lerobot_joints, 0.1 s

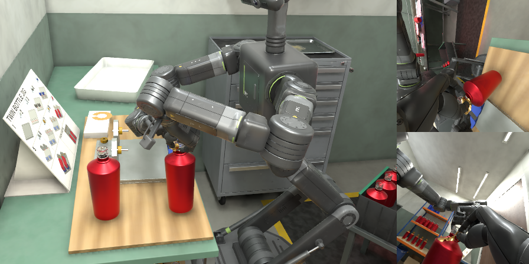R joints 75 10 -90 78 18 47 62, 388 211 218, -32 90 -29, -5 29 96, 0, tips 15 39 124, 16 52 125, 7 44 72, -10 41 64, -21 40 57. L joints 107 64 -91 95 134 -108 -171, 389 272 227, 11 -67 -74, 91 -22 34, 4, tips 15 -36 123, 16 -66 125, 7 -44 70, -10 -40 63, -21 -39 57. Torso joints 248. Base. Camera 554 1194 762, -21 -86 -46, -98 21 5
{"right_j1.pos": 75.4, "right_j2.pos": 10.5, "right_j3.pos": -89.8, "right_j4.pos": 77.9, "right_j5.pos": 18.2, "right_j6.pos": 47.3, "right_j7.pos": 61.7, "right_grip.pos": 0, "right_thumb_x.pos": 15.1, "right_thumb_y.pos": 38.5, "right_thumb_z.pos": 124.5, "right_index_x.pos": 16.5, "right_index_y.pos": 52.4, "right_index_z.pos": 125.3, "right_middle_x.pos": 6.6, "right_middle_y.pos": 43.6, "right_middle_z.pos": 71.7, "right_ring_x.pos": -10.0, "right_ring_y.pos": 40.5, "right_ring_z.pos": 63.7, "right_little_x.pos": -21.5, "right_little_y.pos": 39.8, "right_little_z.pos": 57.5, "left_j1.pos": 107.3, "left_j2.pos": 63.6, "left_j3.pos": -90.6, "left_j4.pos": 95.4, "left_j5.pos": 134.3, "left_j6.pos": -108.2, "left_j7.pos": -170.9, "left_grip.pos": 4, "left_thumb_x.pos": 15.3, "left_thumb_y.pos": -36.0, "left_thumb_z.pos": 123.3, "left_index_x.pos": 15.6, "left_index_y.pos": -66.1, "left_index_z.pos": 125.4, "left_middle_x.pos": 6.7, "left_middle_y.pos": -43.8, "left_middle_z.pos": 69.9, "left_ring_x.pos": -9.7, "left_ring_y.pos": -40.2, "left_ring_z.pos": 62.8, "left_little_x.pos": -21.0, "left_little_y.pos": -39.2, "left_little_z.pos": 56.7, "t1.pos": 248.5, "forward.pos": 0.0, "left.pos": 0.0, "turn_left.pos": 0.0}

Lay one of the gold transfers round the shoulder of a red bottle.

{"right_j1.pos": 75.3, "right_j2.pos": 10.5, "right_j3.pos": -89.8, "right_j4.pos": 78.0, "right_j5.pos": 18.2, "right_j6.pos": 47.2, "right_j7.pos": 61.6, "right_grip.pos": 0, "right_thumb_x.pos": 15.2, "right_thumb_y.pos": 39.9, "right_thumb_z.pos": 124.1, "right_index_x.pos": 16.5, "right_index_y.pos": 51.7, "right_index_z.pos": 125.2, "right_middle_x.pos": 6.6, "right_middle_y.pos": 43.6, "right_middle_z.pos": 70.9, "right_ring_x.pos": -10.3, "right_ring_y.pos": 40.5, "right_ring_z.pos": 63.3, "right_little_x.pos": -21.2, "right_little_y.pos": 39.9, "right_little_z.pos": 57.5, "left_j1.pos": 107.2, "left_j2.pos": 63.9, "left_j3.pos": -90.5, "left_j4.pos": 95.6, "left_j5.pos": 134.2, "left_j6.pos": -108.3, "left_j7.pos": -171.0, "left_grip.pos": 4, "left_thumb_x.pos": 15.2, "left_thumb_y.pos": -35.4, "left_thumb_z.pos": 123.3, "left_index_x.pos": 15.6, "left_index_y.pos": -65.5, "left_index_z.pos": 124.8, "left_middle_x.pos": 6.6, "left_middle_y.pos": -43.8, "left_middle_z.pos": 69.8, "left_ring_x.pos": -9.8, "left_ring_y.pos": -40.3, "left_ring_z.pos": 62.6, "left_little_x.pos": -20.7, "left_little_y.pos": -39.2, "left_little_z.pos": 56.5, "t1.pos": 248.5, "forward.pos": 0.0, "left.pos": 0.0, "turn_left.pos": 0.0}
